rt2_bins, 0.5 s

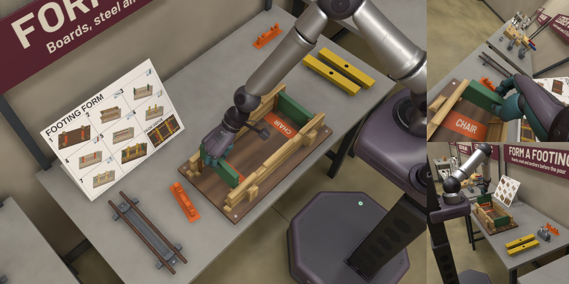R 416 419 992, 2 1 -100, 3 100 1, 13, tips 14 33 124, 23 61 125, 6 61 125, -10 43 56, -22 42 51. Base. Camera -44 867 2154, 38 -35 -85, -69 -72 -1

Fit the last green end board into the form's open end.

0 130 128 125 127 129 128 254 128 128 128 128 128 128 128 128 128 128 128 128 128 128 128 128 128 128
